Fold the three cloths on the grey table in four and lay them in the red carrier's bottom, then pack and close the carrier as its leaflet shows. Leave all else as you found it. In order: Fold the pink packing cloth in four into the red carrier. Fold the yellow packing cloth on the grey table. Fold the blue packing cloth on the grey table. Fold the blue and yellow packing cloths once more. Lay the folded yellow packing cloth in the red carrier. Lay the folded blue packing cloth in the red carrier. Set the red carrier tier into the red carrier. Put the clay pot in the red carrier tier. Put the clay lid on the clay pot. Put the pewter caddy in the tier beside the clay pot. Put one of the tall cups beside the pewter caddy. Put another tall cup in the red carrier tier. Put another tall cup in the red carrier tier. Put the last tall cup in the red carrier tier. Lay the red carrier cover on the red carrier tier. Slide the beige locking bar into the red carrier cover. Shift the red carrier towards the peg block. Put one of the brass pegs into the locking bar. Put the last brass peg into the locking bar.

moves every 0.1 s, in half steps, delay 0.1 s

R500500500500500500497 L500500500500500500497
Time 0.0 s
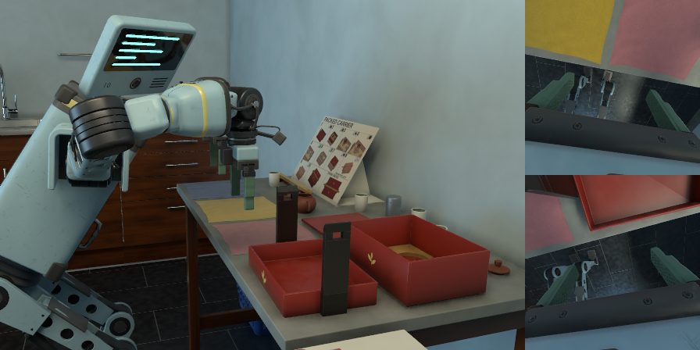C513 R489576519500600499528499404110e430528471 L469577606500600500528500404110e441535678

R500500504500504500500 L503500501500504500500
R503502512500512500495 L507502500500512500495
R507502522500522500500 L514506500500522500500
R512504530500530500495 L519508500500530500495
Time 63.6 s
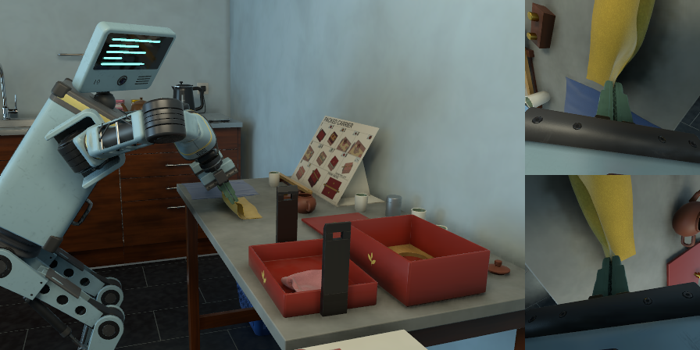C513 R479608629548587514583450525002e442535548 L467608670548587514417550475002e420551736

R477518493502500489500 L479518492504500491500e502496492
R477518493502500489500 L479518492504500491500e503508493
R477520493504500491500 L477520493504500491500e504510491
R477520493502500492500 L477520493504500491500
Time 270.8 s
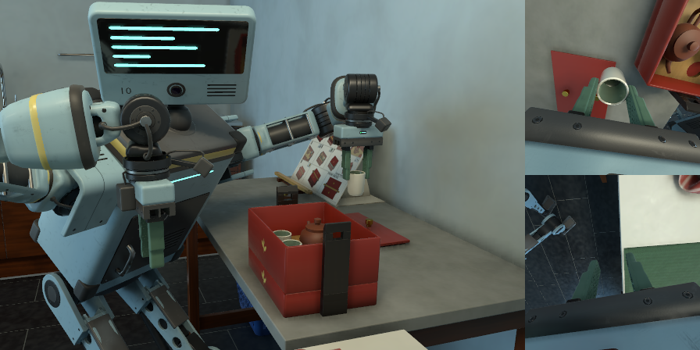C513 R458575431500600499545499411041e382532419 L557569548500600501403501474042e552541621

L433496438498530501500
L434496440500530500500
L434496440500530500500e504484438
L433498443500528500500e499480439
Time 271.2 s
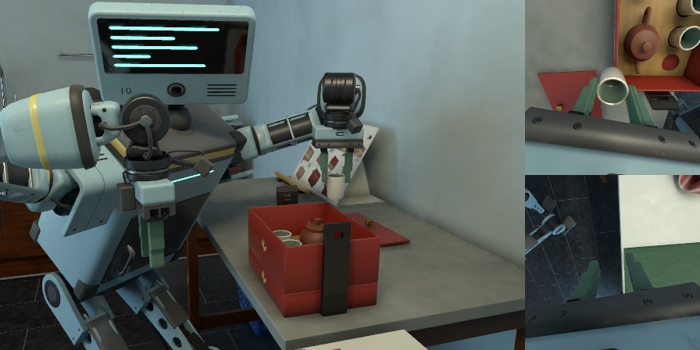C513 R458574431500600499545499411041e382532419 L542568534500600500400500496042e553538609

L430498452500526500500
L428498465500526500500
L428500479498522501500
L425502490498520501500
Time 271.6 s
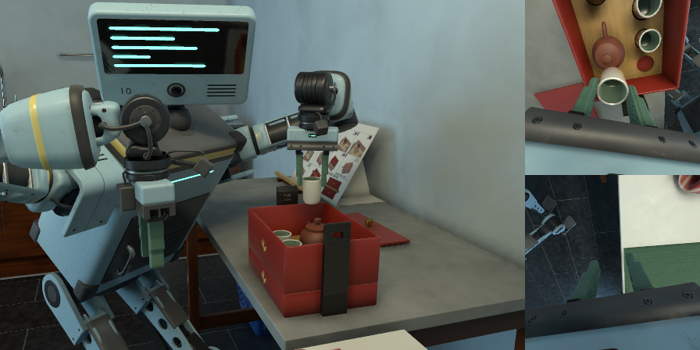C513 R458575431500600499545499411041e382532419 L527568525501600500401501516042e553534596

L426504499501518502500
L428506503501516502500e491482475
L441516504500512500500e495490482
L457526503500508500500
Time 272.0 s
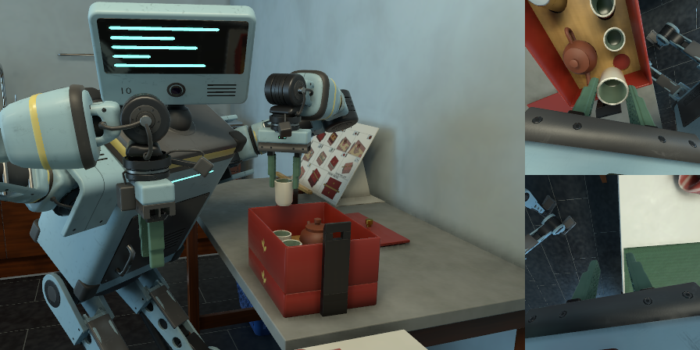C513 R458574431500600499545499411041e382532419 L511569525500600500404500529042e552532590

L477540501
L491548501498502501500
L498542501
L498530501
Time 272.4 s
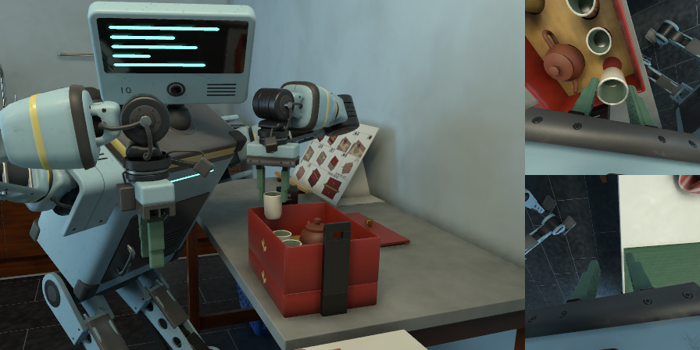C513 R458575431500600499545499411041e382531419 L507578525500600500405500532042e552534587

L500516500
hold
hold
hold
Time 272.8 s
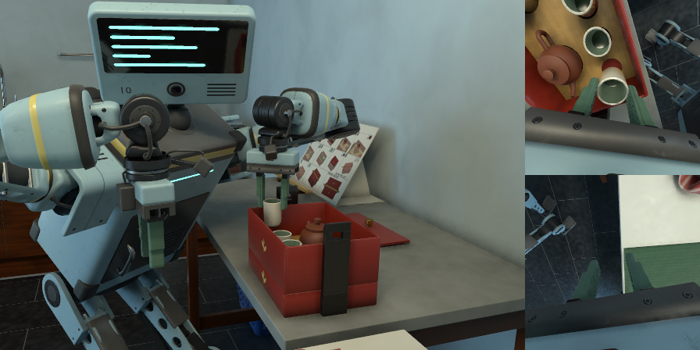C513 R458575431500600499545499411041e382531419 L507581525500600500405500532042e553537587

L500506500
L500514500
L501524502
L501530502
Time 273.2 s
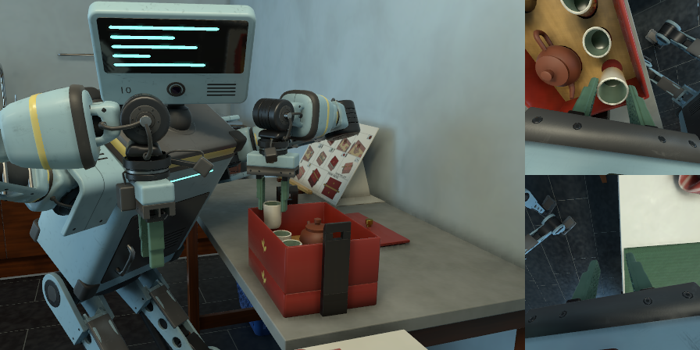C513 R458575431500600499545499411041e382531419 L507583525500600499405500532042e553538587

L501532502
L501530502e502512499
L501528502e502508503
L501526502
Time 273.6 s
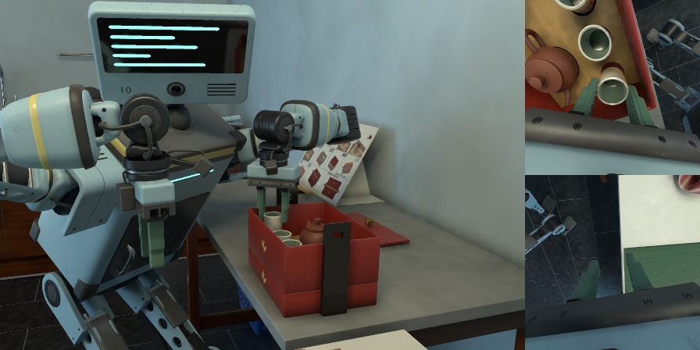C513 R458575431500600499545499411041e382531419 L507591526500600500405500532042e554542587

L501520502
L500514500
L500512500
L500512500
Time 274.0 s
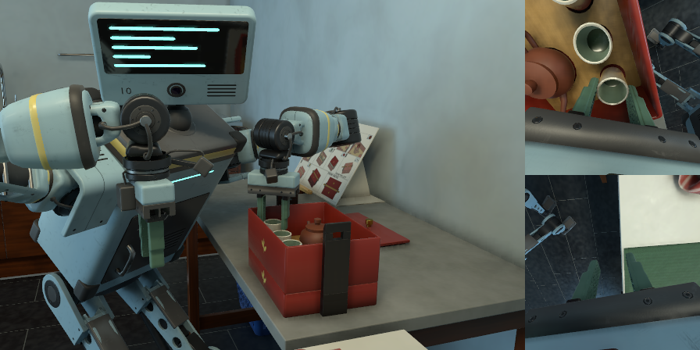C513 R458574431500600499545499411041e382532419 L507594526500600500405500532042e555543587

L500508500
L500506500
hold
hold
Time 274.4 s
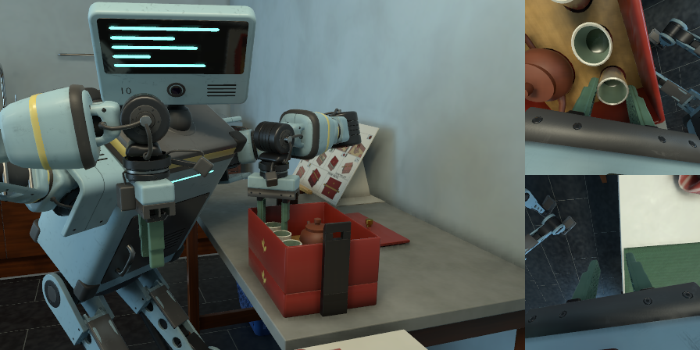C513 R458574431500600499545499411041e382532419 L507596526500600499405500532042e555544587

L500504500503500501508
hold
L500502500500500500500
hold
